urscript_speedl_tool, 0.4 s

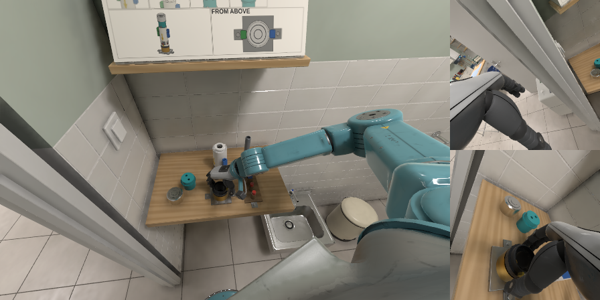R -14 552 344, 1 100 0, -88 1 48, 68, tips 15 5 125, 21 88 125, 5 88 125. L -366 96 -18, 0 100 0, 47 0 -88, 96, tips 15 12 123, 21 -106 124, 4 -106 125. Base. Head -28 45. Camera 605, 0 71 70, 100 0 0

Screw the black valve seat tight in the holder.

speedl(in_tool([0.000, 0.000, -0.001, 0.00, 0.01, -1.03]), a=5) # right
rq_move(74) # right
set_thumb([0.000, 0.000, 0.000]) # right
set_index([0.000, 0.000, 0.000]) # right
set_middle([0.000, 0.000, 0.000]) # right
speedl(in_tool([0.000, 0.000, 0.000, 0.00, 0.00, 0.00]), a=5) # left
rq_move(0) # left
set_thumb([0.000, 0.000, 0.000]) # left
set_index([0.000, 0.000, 0.000]) # left
set_middle([0.000, 0.000, 0.000]) # left
set_base([0.000, 0.000, 0.000])
set_head([0.00, 0.00])
